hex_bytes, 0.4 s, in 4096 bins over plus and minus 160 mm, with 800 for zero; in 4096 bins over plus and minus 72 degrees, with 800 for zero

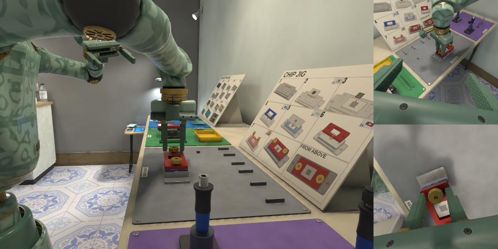R -32 168 584, 0 100 0, 100 0 -2, 33. L -230 -60 771, 68 50 -54, -69 21 -69, 110. Camera 220, 0 18 98, 100 -2 0

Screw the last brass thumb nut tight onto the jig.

7F28017FA800800254B22800800800800800800000
